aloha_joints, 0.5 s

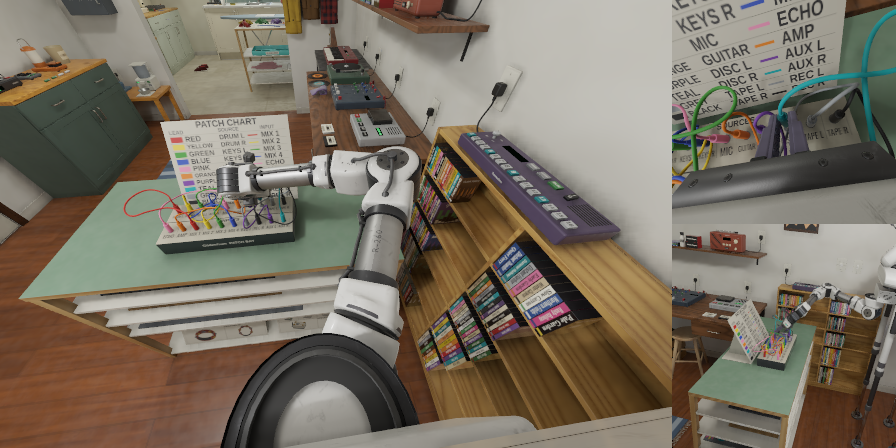R joints 31 101 -100 107 54 -70 87, 841 178 871, 68 1 -74, 1 -100 0, 13. Torso joints 569. Base. Camera 247 -10 1358, 66 -8 -75, -12 -99 0
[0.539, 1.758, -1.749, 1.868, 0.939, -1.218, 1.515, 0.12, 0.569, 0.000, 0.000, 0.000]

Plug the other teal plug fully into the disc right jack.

[0.533, 1.731, -1.769, 1.861, 0.906, -1.211, 1.524, 0.01, 0.568, 0.000, 0.000, 0.000]
